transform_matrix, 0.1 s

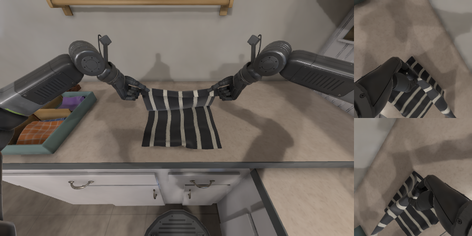R 536 -146 168, 27 84 -47, 40 -55 -73, 0, tips 15 39 123, 16 53 125, 7 45 63, -11 43 56, -22 42 51. L 537 134 167, 26 -84 -47, -41 -54 74, 0, tips 16 -41 123, 17 -53 124, 7 -45 63, -10 -43 56, -22 -42 51. Base. Head 0 42. Camera 92 0 434, 72 0 -69, 0 -100 0
right matrix: 0.873 0.405 0.272 0.536 -0.008 -0.546 0.838 -0.146 0.488 -0.733 -0.473 0.168; gripper: 0.000; thumb: 0.015 0.039 0.123; index: 0.016 0.053 0.125; middle: 0.007 0.045 0.063; ring: -0.011 0.043 0.056; little: -0.022 0.042 0.051
left matrix: 0.875 -0.406 0.264 0.537 0.001 -0.543 -0.840 0.134 0.484 0.735 -0.475 0.167; gripper: 0.000; thumb: 0.016 -0.041 0.123; index: 0.017 -0.053 0.124; middle: 0.007 -0.045 0.063; ring: -0.010 -0.043 0.056; little: -0.022 -0.042 0.051
base: 0.000 0.000 0.000
head: 0.001 0.733

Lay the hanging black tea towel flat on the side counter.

right matrix: 0.898 0.365 0.247 0.516 -0.008 -0.546 0.838 -0.148 0.441 -0.754 -0.487 0.156; thumb: 0.016 0.050 0.119; index: 0.018 0.041 0.120
left matrix: 0.899 -0.371 0.231 0.518 -0.007 -0.539 -0.842 0.132 0.437 0.756 -0.488 0.156; thumb: 0.017 -0.052 0.119; index: 0.018 -0.044 0.120; ring: -0.010 -0.044 0.055
